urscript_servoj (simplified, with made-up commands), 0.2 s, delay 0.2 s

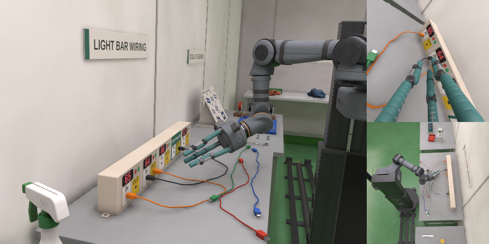R joints 39 85 84 102 -49 -82 107, 193 -554 97, 61 -70 -38, 26 -28 92, 30. Torso joints 820. Base. Camera 1197 -297 442, -94 -27 -21, -28 96 4
servoj([0.6813, 1.4836, 1.4593, 1.7844, -0.8607, -1.4306, 1.8598])
rq_move(196)
set_torso([0.820])
set_base([0.000, 0.000, 0.0000])

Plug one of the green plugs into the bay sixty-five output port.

servoj([0.8955, 1.3263, 1.4630, 1.6582, -1.3051, -1.3865, 1.9803])
set_base([0.000, 0.000, 0.0003])
